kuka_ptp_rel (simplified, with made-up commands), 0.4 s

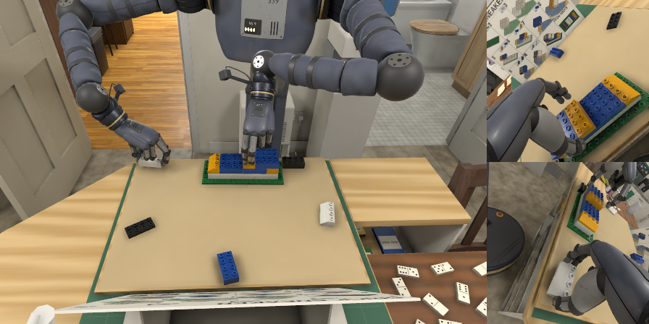R joints 63 70 -89 105 113 -54 -77, 405 -262 39, 0 1 -100, -9 100 1, 57, tips 15 11 124, 24 84 125, 7 84 125, -10 40 63, -21 39 57. L joints 78 20 -107 131 35 -99 117, 372 20 94, -1 0 -100, -100 -4 1, 73, tips 15 -2 124, 24 -91 125, 6 -91 125, -10 -41 61, -22 -40 55. Torso joints 790. Base. Camera 1032 123 618, -75 -14 -65, -20 98 2

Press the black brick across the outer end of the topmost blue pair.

R: PTP_REL {A1 4.26, A2 -6.70, A3 1.76, A4 1.25, A5 0.09, A6 -11.19, A7 -5.53}
R: GRIP(42.6)
R: SET_index({index_x 0.0, index_y -1.0, index_z -0.4})
R: SET_middle({middle_x -0.4, middle_y -1.0, middle_z -0.5})
R: SET_ring({ring_x 0.1, ring_y -0.1, ring_z -2.9})
R: SET_little({little_x -0.3, little_y 0.1, little_z -2.4})
L: PTP_REL {A1 8.04, A2 13.58, A3 -6.40, A4 6.82, A5 -4.15, A6 25.73, A7 -25.23}
L: GRIP(71.9)
L: SET_thumb({thumb_x -0.4, thumb_y -1.3, thumb_z 0.0})
L: SET_ring({ring_x 0.0, ring_y 0.2, ring_z 1.2})
L: SET_little({little_x -0.4, little_y -0.1, little_z 1.4})
